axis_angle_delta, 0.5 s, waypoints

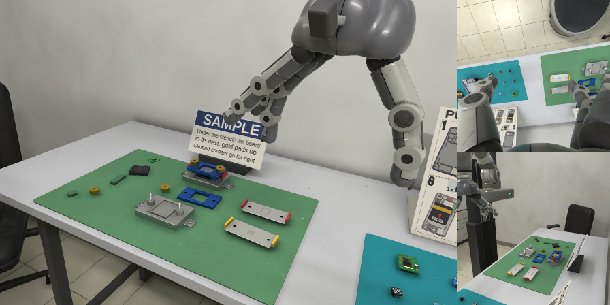R 418 -482 1117, 0 0 -100, 7 100 0, 143, tips 0 -85 177, 30 125 157, 0 81 179, -30 125 157. Camera 59 -571 1254, 77 49 -41, 56 -83 6

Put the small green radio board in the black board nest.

position: 4.6 10.2 -4.3; rotation: 0.00 0.00 -1.00 37.4; gripper: 10.8; thumb: 0.0 1.5 -0.1; index: 0.0 0.0 0.0; middle: 0.0 -2.2 -0.1; ring: 0.0 0.0 0.0
